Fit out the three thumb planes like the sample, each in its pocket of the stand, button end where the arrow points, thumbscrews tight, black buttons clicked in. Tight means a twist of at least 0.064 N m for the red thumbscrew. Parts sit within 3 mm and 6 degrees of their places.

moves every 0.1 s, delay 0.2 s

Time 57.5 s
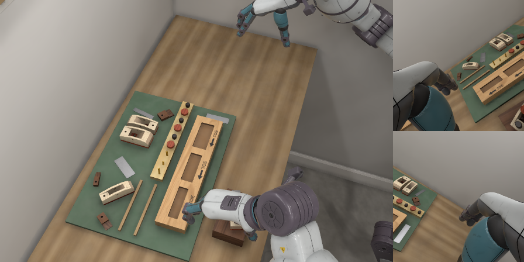C555 R551709487499600500407500537119t521486652i530630654m506630655e651729522 L515721341499600500593501463119t522514652i530370654m506370654e574730241

hold
B500502500
B500507500
B499515500
B499523500
B499529500
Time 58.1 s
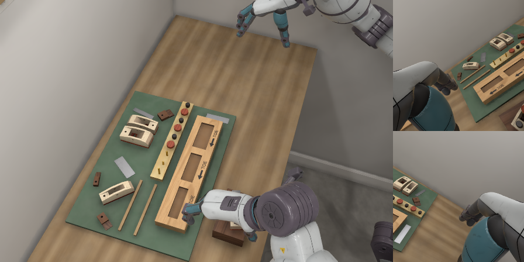C555 R550709484499600499407500537119t521486652i530630654m506630655e650729519 L514721338499600500593501463119t522514652i530370654m506370654e573730239

B499532500
B499534500
B499534500
B499533500
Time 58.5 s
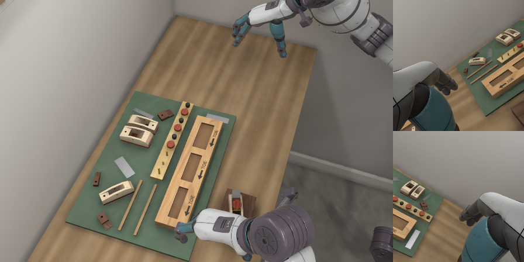C555 R546709472499600500407500537119t521486652i530630654m506630655e646729507 L510722326499600500593501463119t522514652i530370654m506370654e569730227

B499529501
B499524501
B499517500
B500509499
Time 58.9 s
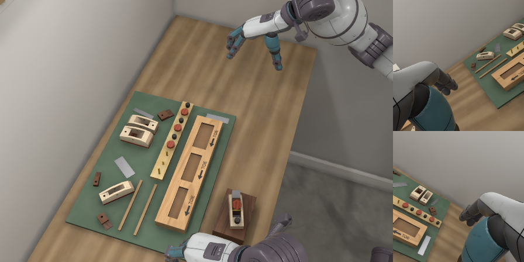C555 R541709460499600500407500536119t521486652i530630654m506630655e642729495 L506722314499600500593501463119t522514652i530370654m506370654e565730215

hold
hold
hold
hold
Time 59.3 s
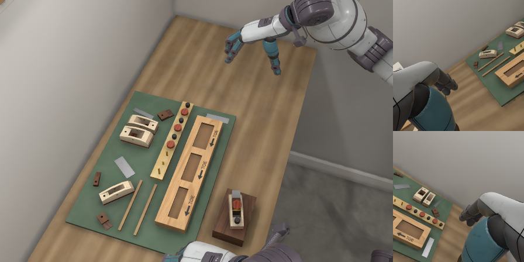C555 R541709458499600500407500537119t521486652i530630654m506630655e641729493 L505721313499600500593501463119t522514652i530370654m506370654e564730213

hold
hold
hold
hold
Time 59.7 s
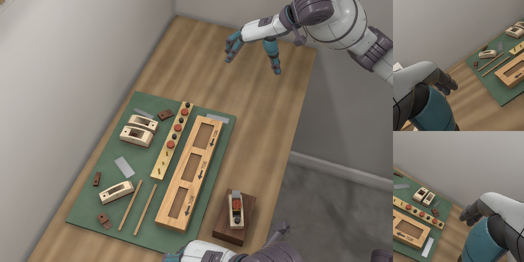C555 R541709458499600500407500537119t521486652i530630654m506630655e641729493 L505721313499600500593501463119t522514652i530370654m506370654e564730213

R500499500 L500499500
R500494500e497500497 L500495500e498500503
R501489499e495497495 L501489500e498499506
R501484499e495492495 L501484500e498494506
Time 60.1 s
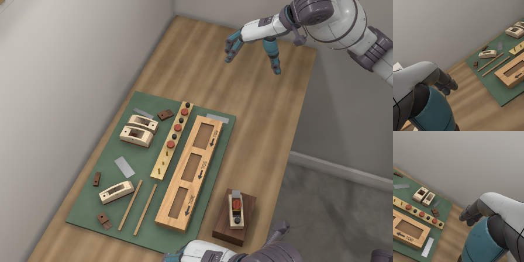C555 R541708458499600500407500537119t521486652i530630654m506630655e641729493 L505721313499600500593501463119t522514652i530370654m506370654e564730214

R500480500e495488495 L501480500e498490506
R500476500e494485494 L500476499e497488508
R500471500e494480493 L500471500500500501500e496484509
R500474499e496481495 L500475500e498484507
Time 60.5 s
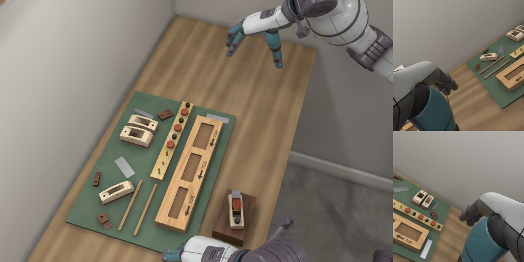C555 R541700458499600499407500537119t521486652i530630654m506630655e638724491 L506712313499600500593501463119t522514652i530370654m506370654e563727216

R500478500e498483496 L500478500e499484505
R500481500501500501500e500484497 L500481501e500484504
R500480500e500482497 L500479501e500482503
R500479500e499482497 L500479500e500483503
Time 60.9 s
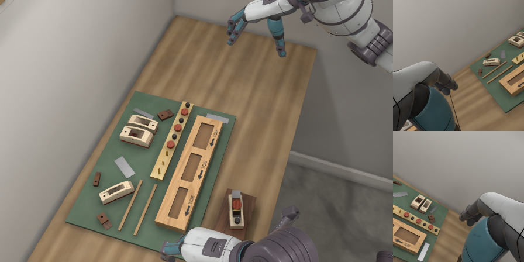C555 R541690458499600500407499537119t521486652i530630654m506630655e637716489 L506702313499600500593501463119t522514652i530370654m506370654e562720219

R501479500e498482496 L500480499e500484503
R500480500e499482496 L500480499e501484503
R500478500e500480496 L500478500e501480502
R500476500e500478496 L501476501e501479503
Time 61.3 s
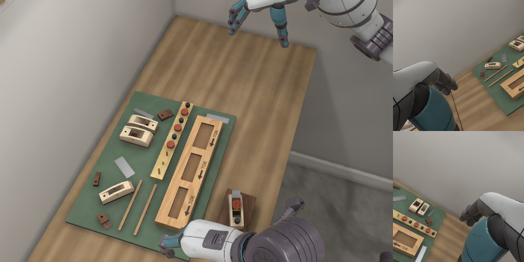C555 R541680458498600500407498537119t521486652i530630654m506630655e637709487 L506692312499600500593501463119t522514652i530370654m506370654e562713220

R501475500e500477496 L501475501e501479503
R501475500e501477496 L500475500e502478503
R501475500e501477496 L500476500e503478501
R500476499e502477496 L500476499e503478501
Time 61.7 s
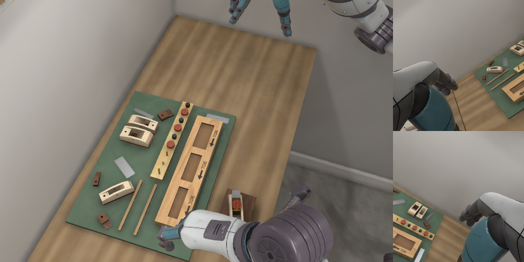C555 R542671458498600500407498536119t521486652i530630654m506630655e637699485 L506684313499600500593501463119t522514652i530370654m506370654e563704222

R500476499e502477496 L500476500500500501500e503479501
R500477499e502478496 L500477500e503480502
R500480500e503480496 L501480500e504480501
R500479500e504480495 L501480500e505480501
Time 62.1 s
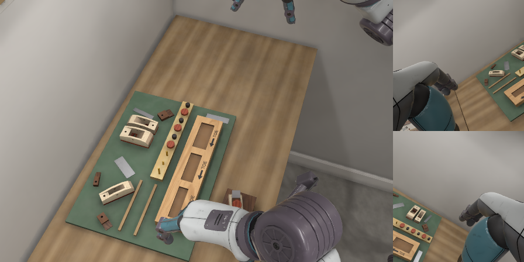C555 R542661458498600500407498537119t521486652i530630654m506630655e637690484 L506674312498600500593502463119t522514652i530370654m506370654e564695222

R501479500e504479494 L500478500e505478502
R501478500e505478494 L500477500e506478502
R500481500e506480493 L500481500e507479501
R499484500e506481492 L500484500e508481501
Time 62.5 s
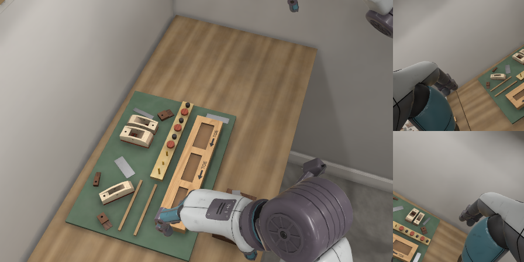C555 R542652458498600500407498537119t521486652i530630654m506630655e639681481 L506665312498600500593502463119t522514652i530370654m506370654e566686223

R498489500e508483492 L499488501500500499500e510483501
R498496501e506490493 Le507490502
R498501501500500499500e501498494 L498501501
R498507501 L498506501
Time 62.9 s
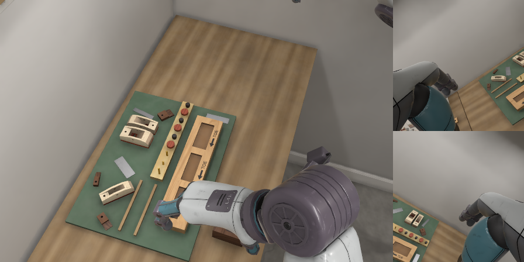C555 R541646458498600500407498536119t521486652i530630654m506630655e641674478 L506659313499600501593501463119t522514652i530370654m506370654e569679224

L498500500500500500500
hold
hold
hold
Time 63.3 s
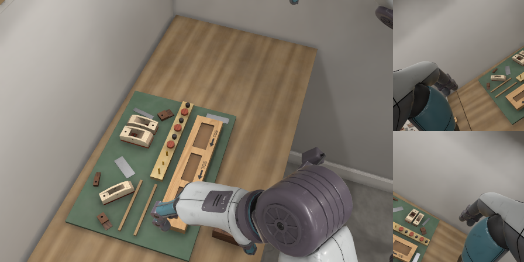C555 R541649458500600500407500537119t521486652i530630654m506630655e641675477 L505661313500600500593500463119t522514652i530370654m506370654e569680224

B503502500
B510506500
B521513499
B531519499
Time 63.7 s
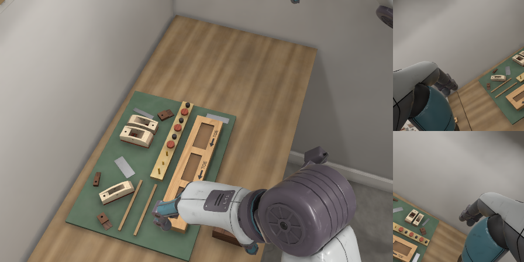C555 R541648458499600500407499537119t521486652i530630654m506630655e639675477 L505660313499600500593501463119t522514652i530370654m506370654e568679223

R492502499 B541525498
B548530499
B554534498
B557536498
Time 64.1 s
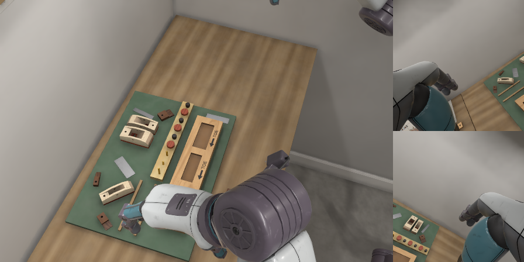C555 R519648455499600500407499537119t521486652i530630654m506630655e622675474 L482661310499600500593501463119t522514652i530370654m506370654e549680221

B558536497
B557535498
B554534498
B549531498
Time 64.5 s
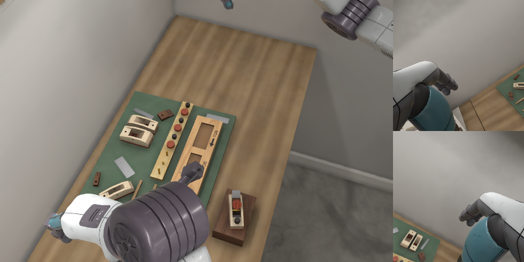C555 R495648452499600500407499537119t521486652i530630654m506630655e595675470 L458661306499600500593501462119t522514652i530370654m506370654e521679217

B543526498
B534521499
B524515500
B514509500
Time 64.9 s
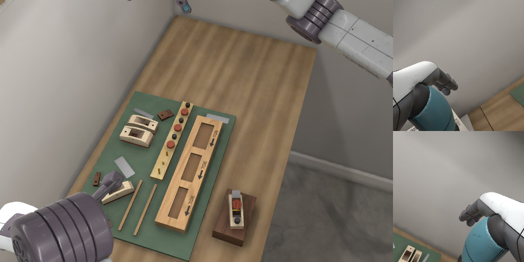C555 R472649448500600500407500538119t521486652i530630654m506630655e575675466 L434661303500600500592500462119t522514652i530370654m506370654e499679214

hold
L505497501
hold
hold
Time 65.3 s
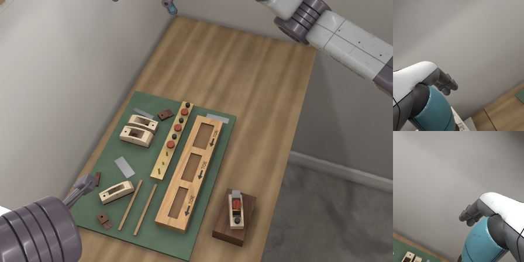C555 R470648448500600500407500538119t521486652i530630654m506630655e571675465 L432661303500600500592501462119t522514652i530370654m506370654e495679213

hold
hold
hold
hold
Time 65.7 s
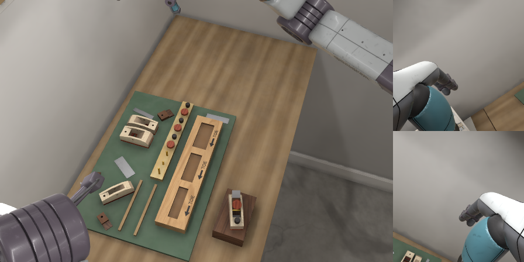C555 R470648448499600500407500538119t521486652i530630654m506630655e571675466 L433661303499600500592501462119t522514652i530370654m506370654e496680213

hold
hold
R498507496500501500500t500501500i500499500m500499500e504498503 L502501501503499500500
R494515491500503500500t500504501i500496501m500495500e509496506 L503502501506499499500
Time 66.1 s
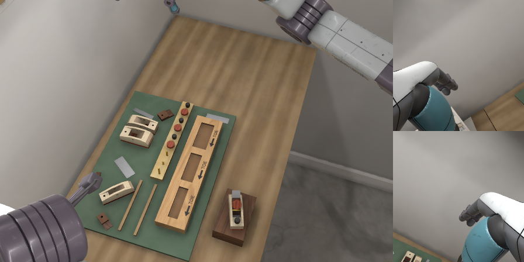C555 R471648448499600500407499538119t521486652i530630654m506630655e571675466 L433661303499600500592501462119t522514652i530370654m506370654e495679213

R491527483500506500500t500508501i500492501m500492500e511495508 L506502502511498499500
R489535477500508500500t500510501i500490501m500490500e505503503 L509502503516497499500
R488543473500509500500t500511500i500489500m500489500e496516496 L512503503518496498500
R486545472500509501500t500511500i500490500m500489500e491523490 L512503503519496498500
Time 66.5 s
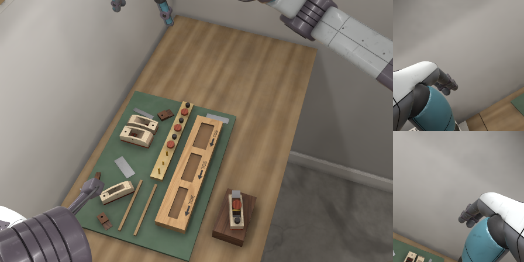C555 R467658442500600500411500545108t522494653i530621655m506623654e574674468 L435661305500599515593505465119t522514652i530370654m506370654e499684209

R485546472500509500500t500511500i500490500m500489500e489524488 L512503504520496498500
R486547472500509500500t500511500i500490500m500489500e488523486 L512505505520497497500
R487548473500509500500t500511500i500489500m500489500e488524486 L512506504520497497500
R487547473500509500500t500502500i500500499m500499500e489524485 L513505505520497497500
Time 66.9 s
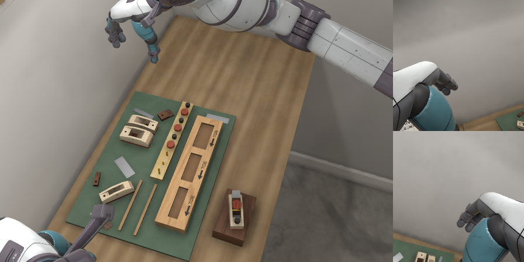C555 R461677431500600500417500556081t522508653i530608655m506609654e570684463 L440663308501591541595511472119t522514652i530370654m506370654e506692201

R487547474500509500500t500511500i500495500m500497500e488524483 L512507504519497496500
R487547474500509500500t500501500i500499500m500498500e488523482 L512508505519497496500
R487548474500509500500t500504500i500495500m500495500 L512509505520497496500
R487549474500509500500t500502500m500499500 L512510506520497496500
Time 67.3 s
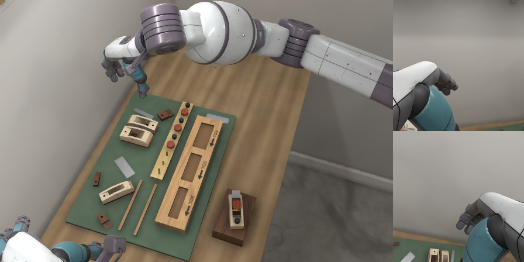C555 R455699419500600500427500568066t522516653i530602655m506603655e565693456 L446665311502575566597514481119t522514652i530370654m506370654e516701194

R487548474501508500500t501513499i500492499m500496499 L512509506520497496500
R487547475501508500500t500499500i500499500m500499500 L512509506519498496500e524541504
R488548475500508500500t500497500m500498500e489521477 L512510506519498495500
R488548476500509501500e490520477 L512510507520498495500
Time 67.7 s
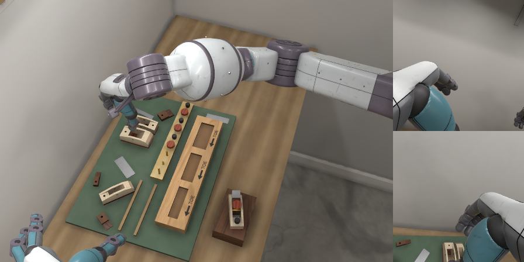C555 R451717409500600500434500575055t522523653i530596654m506600654e560703447 L451667314503556583598513487119t522514652i530370654m506370654e526716193

R488549476501508501500e490521475 L512510507520498495500
R488550476501508500500e490522473 L512511507519499495500
R488549476500508500500e490521472 L513512507519499495500
R488548476500508501500e491519472 L512512508520499496500
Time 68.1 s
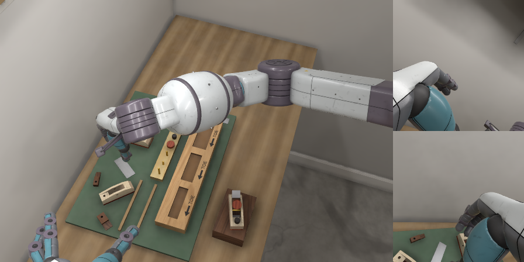C555 R446737399500600500444500583062t522517653i530599654m506599654e556712437 L456670317504531595599509493119t522514652i530370654m506370654e537734199

R490546479500507501500 L512513508520499495500
R492542483500506500500 L512512509519500495500
R494531489500504500500 L513512509519500495500
R497520494 L512511508518500496500
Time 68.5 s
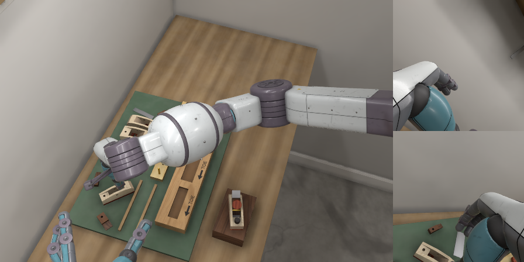C555 R441758390501600499454501589062t522517653i530599654m506599654e552720425 L461674321504501600600503496119t522514652i530370654m506370654e550752210

R499509498 L509509506514500497500
L506506504509501498500
hold
L500502501
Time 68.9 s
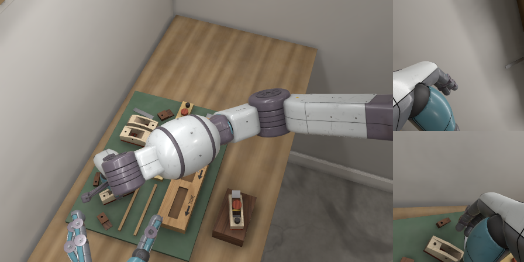C555 R440761389500600500454500589062t522517653i530599654m506599654e552722423 L464676323504484599600501496119t522514652i530370654m506370654e561762220

hold
hold
R501504500
R501508500
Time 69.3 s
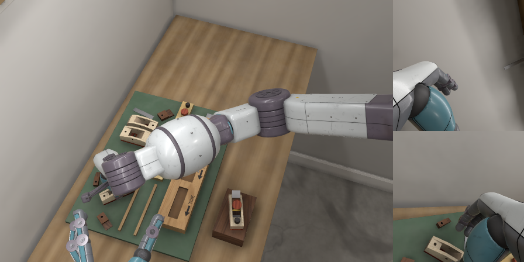C555 R440761389500600500454500589062t522517653i530599654m506599654e552722423 L464677323504483598600500496119t522514652i530370654m506370654e561763220

R501513499501501500500
R501515499
R501518499e502505499
R501518500e503504500
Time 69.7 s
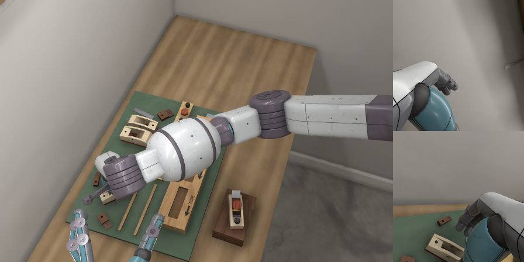C555 R441766389500600500455500589062t522517653i530599654m506599654e553724422 L464677323504483598600500496119t522514652i530370654m506370654e561763220

R501514500
R501510499
R501506499
hold
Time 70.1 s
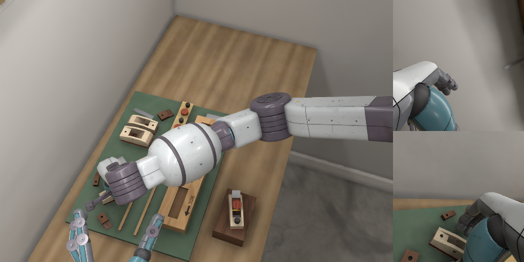C555 R441772389500600500455500589062t522517653i530599654m506599654e554726421 L464677323504483598600500496119t522514652i530370654m506370654e561763220

hold
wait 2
R500502501
R500504500
R500506500
